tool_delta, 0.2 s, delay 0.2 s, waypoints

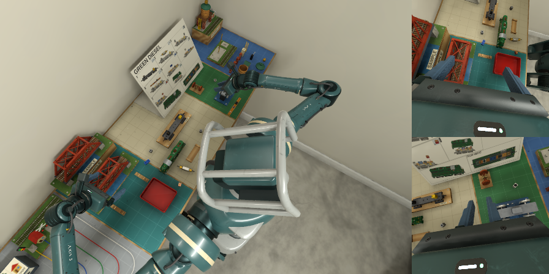R 159 910 701, -56 76 34, 52 0 85, 27. L -269 867 195, 33 73 60, 87 0 -49, 110. Base. Camera 1057, 10 90 42, 99 -11 0

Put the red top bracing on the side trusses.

R500500500500500499500 L488587472500499500500 B500500500
